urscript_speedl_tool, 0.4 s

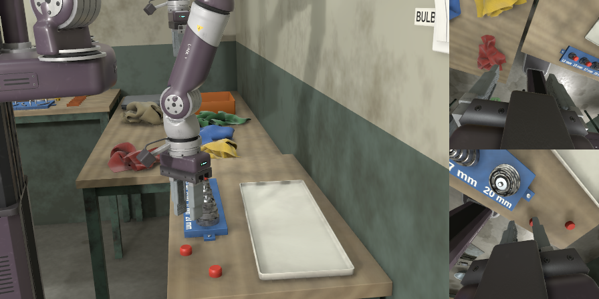R -88 398 938, 0 100 1, 78 0 -63, 33. L -133 141 1510, 0 100 0, 27 0 -96, 94. Base. Camera 473, -1 28 96, 100 4 0

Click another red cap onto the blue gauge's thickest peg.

speedl(in_tool([-0.074, 0.050, 0.090, 0.00, 0.00, 0.00]), a=5) # right
rq_move(167) # right
speedl(in_tool([0.000, 0.002, 0.000, 0.00, 0.00, 0.00]), a=5) # left
rq_move(0) # left
set_base([0.000, 0.000, 0.000])
